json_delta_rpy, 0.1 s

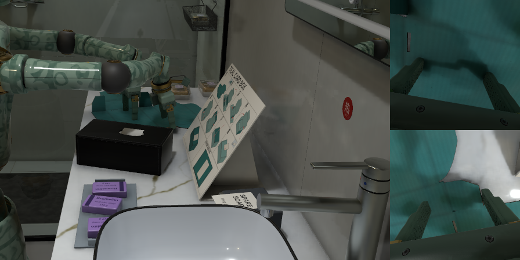R 668 -144 36, 24 6 -97, -8 -99 -8, 81. L 591 30 15, 1 0 -100, -3 -100 0, 95. Base. Camera -17 -1657 658, 43 82 -37, 89 -45 5

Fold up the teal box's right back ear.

{"right": {"position": {"x": 0.6, "y": 3.9, "z": 5.3}, "rotation": {"roll": 0.8, "pitch": 1.8, "yaw": 0.4}, "grip": 0.73}}
